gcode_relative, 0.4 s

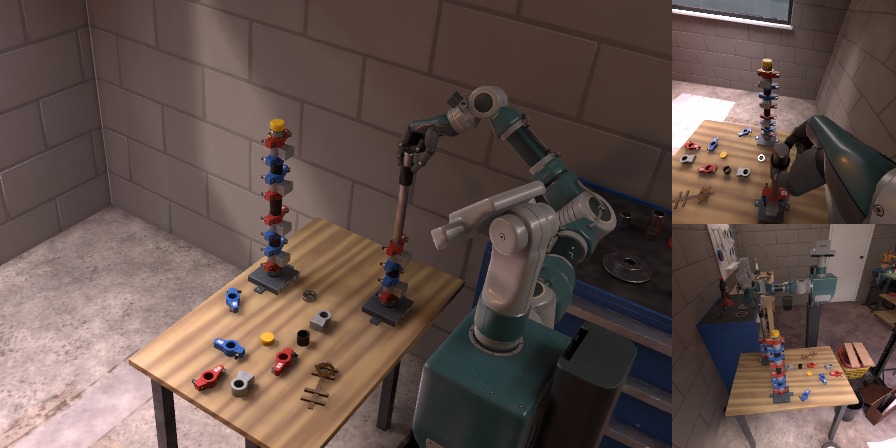R 477 -475 433, 9 49 -87, 99 -17 1, 14, tips 15 27 124, 16 66 125, 6 45 62, -10 43 56, -22 42 51. Base. Camera -186 825 1248, 45 -69 -57, -81 -58 6

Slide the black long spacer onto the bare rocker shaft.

G91 G1 X1.0 Y0.3 Z-95.9 A0.0 B0.0 C0.0 S0.1
